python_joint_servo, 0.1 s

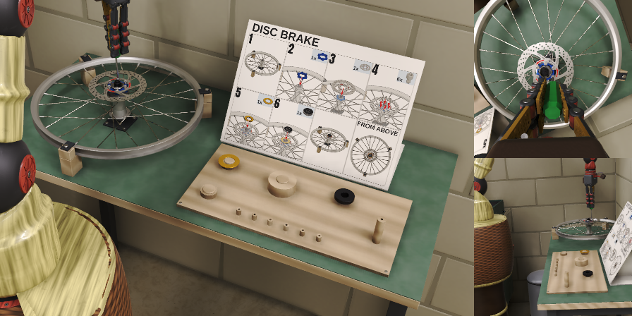R joints 1 27 25 72 0 56 -136, 706 -8 201, 0 0 -100, 71 71 0, 21. Torso joints 251. Base. Camera -619 -385 969, 78 4 -63, 9 -99 4
arm.servo_j([0.014, 0.471, 0.432, 1.260, 0.003, 0.974, -2.371])
arm.gripper.move(0.021)
torso.move(0.251)
base.move(0.000, 0.000, 0.000)

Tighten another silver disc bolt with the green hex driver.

arm.servo_j([0.014, 0.468, 0.435, 1.264, 0.005, 0.964, -2.802])
arm.gripper.move(0.012)
